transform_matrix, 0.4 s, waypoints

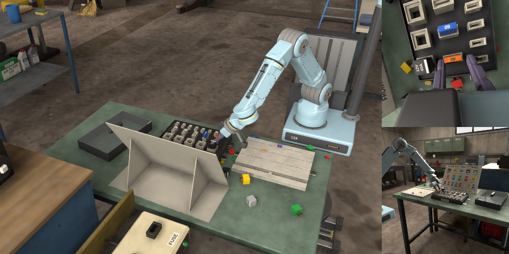R 522 -325 60, -1 -58 -81, -100 1 0, 38. Base. Camera 1688 81 941, -76 -34 -56, -41 91 -1
matrix: -0.009 -1.000 -0.008 0.522 -0.814 0.012 -0.580 -0.325 0.581 0.002 -0.814 0.060; gripper: 0.038
base: 0.000 0.000 0.000

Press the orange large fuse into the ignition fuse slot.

matrix: -0.010 -1.000 -0.007 0.523 -0.815 0.012 -0.579 -0.325 0.579 0.000 -0.815 0.063; gripper: 0.036
